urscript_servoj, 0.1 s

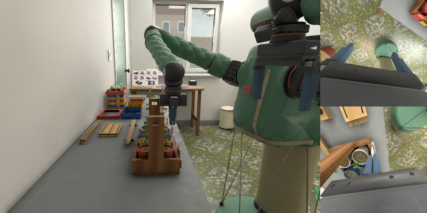R joints 119 28 -117 126 -76 66 14, 565 -5 99, 0 0 -100, -97 26 0, 2. L joints 110 82 -83 135 -68 107 -123, 472 399 270, 0 0 -100, 0 -100 0, 110. Torso joints 531. Base. Camera 850 718 351, -29 -93 -23, -95 30 1
servoj([2.0767, 0.4916, -2.0378, 2.1981, -1.3237, 1.1495, 0.2435]) # right
rq_move(251) # right
servoj([1.9239, 1.4266, -1.4417, 2.3574, -1.1908, 1.8649, -2.1505]) # left
rq_move(0) # left
set_torso([0.531])
set_base([0.000, 0.000, 0.0000])

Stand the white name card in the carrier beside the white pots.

servoj([2.0750, 0.4899, -2.0386, 2.1969, -1.3257, 1.1489, 0.2450]) # right
rq_move(255) # right
set_base([0.000, 0.000, 0.0002])
